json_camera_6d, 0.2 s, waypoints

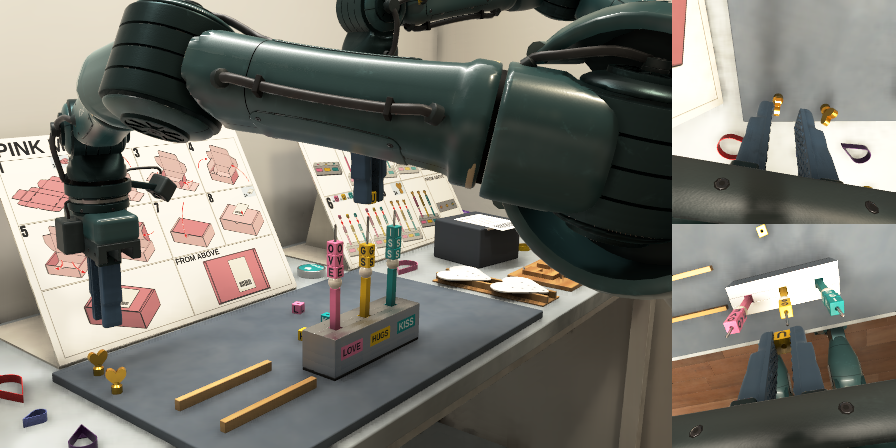R 38 -38 864, 0 98 22, 64 -17 75, 13. L -260 100 835, -1 97 23, 59 19 -78, 21. Base. Camera 370, 1 -98 -22
{"right": {"position": [0.038, -0.038, 0.864], "rotation": [-0.768, -0.143, 0.624, 0.640, -0.168, 0.750], "gripper": 0.013}, "left": {"position": [-0.260, 0.100, 0.835], "rotation": [0.806, -0.133, 0.577, 0.592, 0.193, -0.782], "gripper": 0.021}, "base": [0.000, 0.000, 0.000]}

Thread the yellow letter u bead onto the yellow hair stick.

{"right": {"position": [0.038, -0.038, 0.865], "rotation": [-0.769, -0.143, 0.623, 0.639, -0.169, 0.750], "gripper": 0.008}, "left": {"position": [-0.274, 0.111, 0.832], "rotation": [0.746, -0.149, 0.649, 0.666, 0.180, -0.724], "gripper": 0.021}, "base": [0.000, 0.000, 0.000]}
